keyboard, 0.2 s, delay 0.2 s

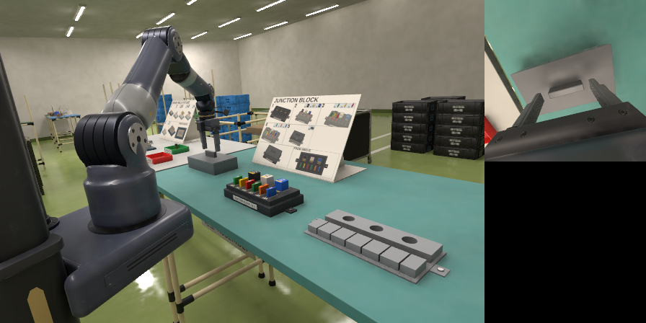R -153 234 1170, 0 100 0, 63 0 -78, 89. Base. Camera 1173, -2 25 97, 100 9 0

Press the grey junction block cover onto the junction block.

> f6 s1 x11
